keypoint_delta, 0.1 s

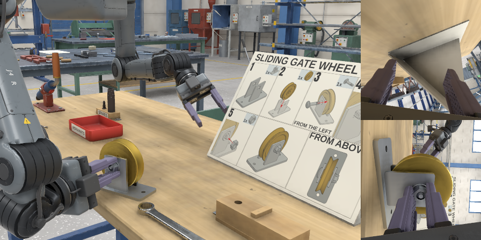R -138 298 746, 52 0 86, -20 -97 12, 18. L 89 268 1080, 47 59 -66, 87 -45 22, 70. Base. Camera 355, 0 25 97, 100 -1 0

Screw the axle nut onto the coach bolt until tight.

R500501500494481503506515496 L500500500 B500500500
